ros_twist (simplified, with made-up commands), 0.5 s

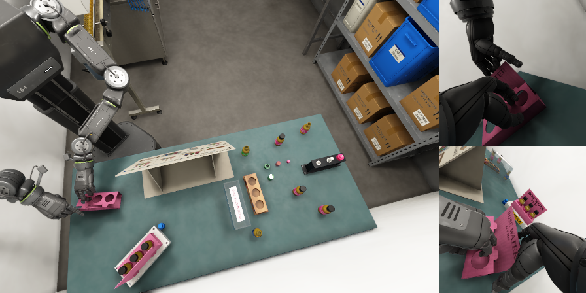R 513 -285 103, 4 -4 -100, 100 7 3, 61, tips 13 -10 103, 13 89 104, 5 36 62, -8 34 56, -18 33 50. L 495 -232 47, 26 -33 -91, -56 71 -42, 23, tips 13 -22 104, 20 -57 105, 5 -58 105, -8 -34 56, -18 -33 50. Base. Camera 1002 -28 853, -22 30 -93, 82 57 -1

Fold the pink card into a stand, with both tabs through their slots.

right_twist: {linear: {x: 0.001, y: 0.000, z: 0.000}, angular: {x: 0.00, y: 0.00, z: 0.00}}
right_gripper: {position: 0.061}
right_thumb: {thumb_x: 0.000, thumb_y: 0.000, thumb_z: 0.000}
right_index: {index_x: 0.000, index_y: 0.000, index_z: 0.000}
right_middle: {middle_x: 0.000, middle_y: 0.000, middle_z: 0.000}
right_ring: {ring_x: 0.000, ring_y: 0.000, ring_z: 0.000}
right_little: {little_x: 0.000, little_y: 0.000, little_z: 0.000}
left_twist: {linear: {x: 0.000, y: -0.001, z: -0.006}, angular: {x: 0.00, y: 0.00, z: 0.00}}
left_gripper: {position: 0.000}
left_thumb: {thumb_x: 0.007, thumb_y: -0.060, thumb_z: -0.021}
left_index: {index_x: -0.002, index_y: 0.033, index_z: -0.008}
left_middle: {middle_x: -0.001, middle_y: 0.031, middle_z: -0.012}
left_ring: {ring_x: 0.000, ring_y: 0.000, ring_z: -0.008}
left_little: {little_x: 0.001, little_y: 0.000, little_z: -0.008}
cmd_vel: {linear: {x: 0.000, y: 0.000}, angular: {z: 0.000}}
